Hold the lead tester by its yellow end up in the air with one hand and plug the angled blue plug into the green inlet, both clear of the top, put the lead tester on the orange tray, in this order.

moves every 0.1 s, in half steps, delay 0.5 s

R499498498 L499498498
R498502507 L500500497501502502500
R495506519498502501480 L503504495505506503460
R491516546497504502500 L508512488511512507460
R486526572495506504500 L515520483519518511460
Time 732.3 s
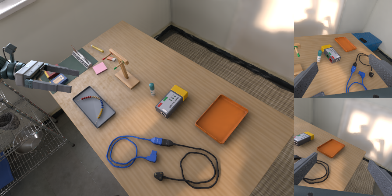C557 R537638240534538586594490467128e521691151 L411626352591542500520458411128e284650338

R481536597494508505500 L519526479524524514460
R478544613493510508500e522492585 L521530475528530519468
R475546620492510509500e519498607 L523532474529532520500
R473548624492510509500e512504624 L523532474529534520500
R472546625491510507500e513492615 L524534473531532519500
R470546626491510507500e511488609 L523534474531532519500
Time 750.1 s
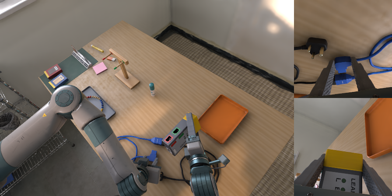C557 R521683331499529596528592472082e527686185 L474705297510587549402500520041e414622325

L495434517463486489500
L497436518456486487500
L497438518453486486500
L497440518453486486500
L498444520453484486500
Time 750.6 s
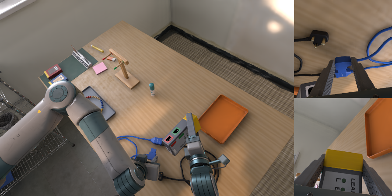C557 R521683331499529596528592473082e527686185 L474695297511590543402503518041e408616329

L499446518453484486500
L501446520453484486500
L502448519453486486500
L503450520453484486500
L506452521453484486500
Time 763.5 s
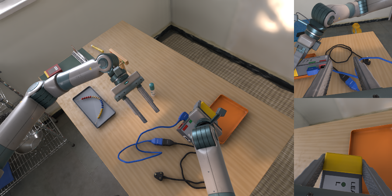C557 R541690348524568569568539438082e530661218 L481657325557552437427497432053e362645352

R556500499479498481500
R537498496486498486500
R519498495
hold
hold
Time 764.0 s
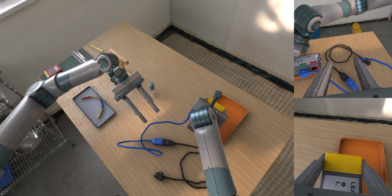C557 R554692352540574554575509434082e526653231 L481657325557552437427497432053e362645352

hold
hold
hold
hold
R500496497 L499496496
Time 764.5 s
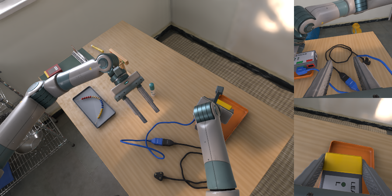C557 R559692352544574550575500434082e525651233 L481657325557552437427497432053e362645352

hold
hold
hold
R498496497
hold
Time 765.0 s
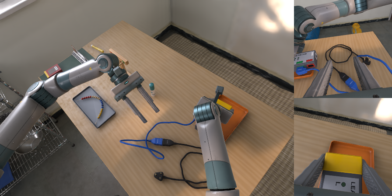C557 R559692352544574550575500434082e525651233 L481657325557552437427497432053e362645352

hold
R508500501498500501500
R521504504 L499498498
R540510512
R555514515498500501500
R562520517500500503500
R559524517
R543532512498500501500
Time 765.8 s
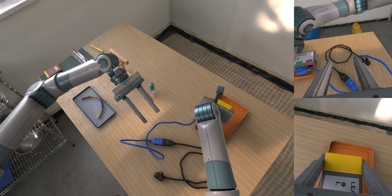C557 R560693353544575550575500434082e525651234 L481657325557552437427497432053e362645352

R528536506
R511534501
R503526498
R498516497
R498508497
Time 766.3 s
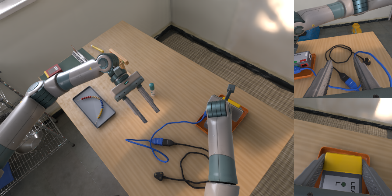C557 R571697356543575550575501434082e522650238 L481657325557552437427497432053e362645352

R498504497
hold
hold
hold
hold
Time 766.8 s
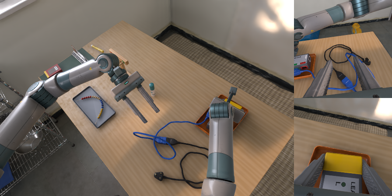C557 R573704357543575549575500434082e519652241 L481657325557552437427497432053e362645352

hold
hold
hold
hold
hold
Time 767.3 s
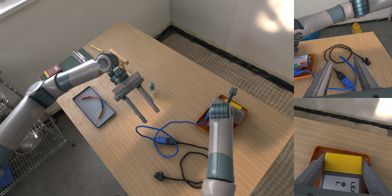C557 R573704357543575550575501434082e519652241 L481657325557552437427497432053e362645352

hold
hold
hold
hold
hold
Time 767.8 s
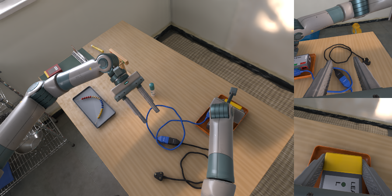C557 R573704357543575550575501434082e519652241 L481657325557552437427497432053e362645352

hold
R498496497498500501500
hold
hold
hold
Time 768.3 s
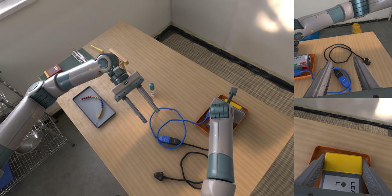C557 R573704357543575550575501434082e519652241 L481657325557552437427497432053e362645352

hold
hold
hold
hold
R498496497500500500510
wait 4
R498498497
hold
R495492494
R491480489499498498518
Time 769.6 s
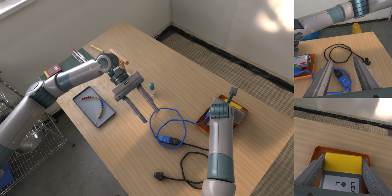C557 R573704357543575550575501434092e519652241 L481657325557552437427497432053e362645352

R485456481
R478430476
R473406470
R472388468
R472386468
